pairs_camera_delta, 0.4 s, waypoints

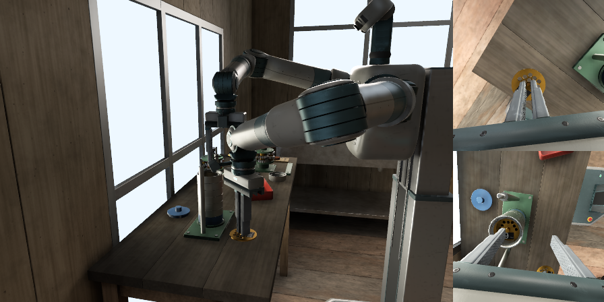R -1 36 1120, 1 97 23, 97 5 -24, 100. L 47 217 931, 1 97 23, -51 -19 84, 11. Base. Camera 1323, -1 -97 -23

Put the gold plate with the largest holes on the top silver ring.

R: position x=+94 y=+0 z=+118 rotation rx=+0.0 ry=+0.1 rz=-0.2 grip=+6 | L: position x=-38 y=-122 z=+92 rotation rx=+0.1 ry=+0.0 rz=+0.1 grip=-11 | base forward=+0 left=+0 turn_left=+0.0
